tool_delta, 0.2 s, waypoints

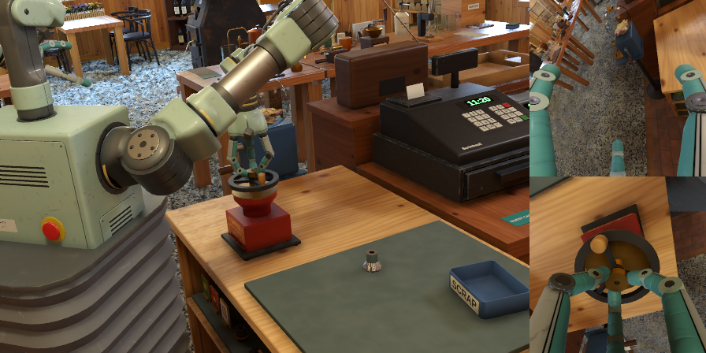R -80 521 1380, 0 100 -1, -90 1 43, 23, tips 0 -19 146, 12 14 146, -20 6 146. L -514 288 1525, 55 50 67, 72 11 -68, 142, tips 0 82 147, 71 -41 147, -71 -41 147. Base. Camera 1590, -4 36 93, 100 10 0

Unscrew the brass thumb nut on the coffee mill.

R499500499499500434485t500518491i485479487m527495486 L500500501500500500500 B500500500
